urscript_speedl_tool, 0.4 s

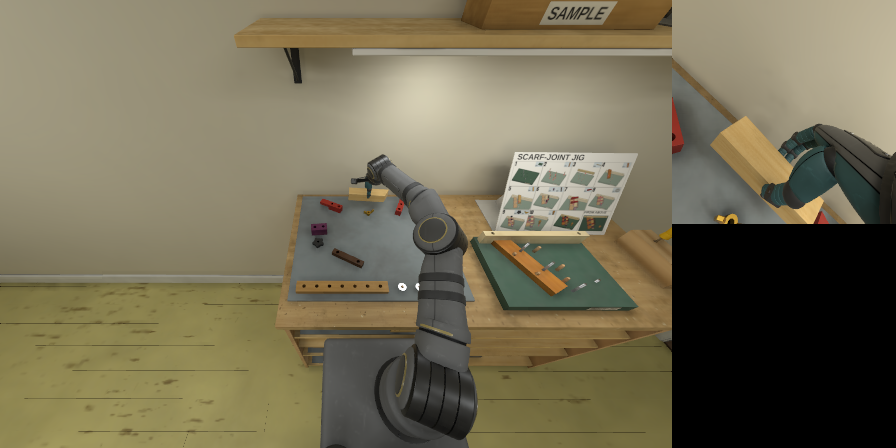R 130 591 692, 0 100 0, 7 0 100, 35, tips 13 16 104, 20 63 105, 6 63 105. Base. Head 0 49. Camera 1543, 0 75 66, 100 0 0

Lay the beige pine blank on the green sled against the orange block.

speedl(in_tool([0.023, -0.063, -0.075, -0.01, 0.00, -0.60]), a=5)
rq_move(190)
set_thumb([0.000, 0.000, 0.000])
set_index([0.000, 0.000, 0.000])
set_middle([0.000, 0.000, 0.000])
set_base([0.000, 0.000, 0.000])
set_head([0.00, 0.00])
